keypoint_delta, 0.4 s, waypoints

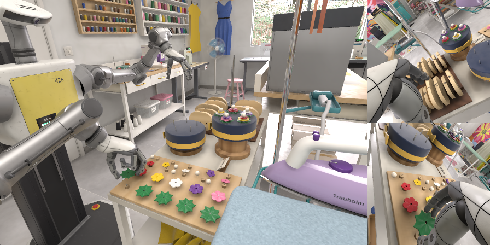R -201 387 534, -1 100 0, 95 1 31, 46, tips 13 19 134, 26 82 135, 7 81 135, -11 44 65. L -40 182 1059, 0 100 0, -93 0 37, 104, tips 9 10 133, 25 -112 135, 6 -113 135, -11 -113 131. Base. Camera 452, -2 38 92, 100 5 0

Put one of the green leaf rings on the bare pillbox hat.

R551453572514501505486501496t501512498i499492499m500494498r500502496 L500500501501501499501501499 B500500500
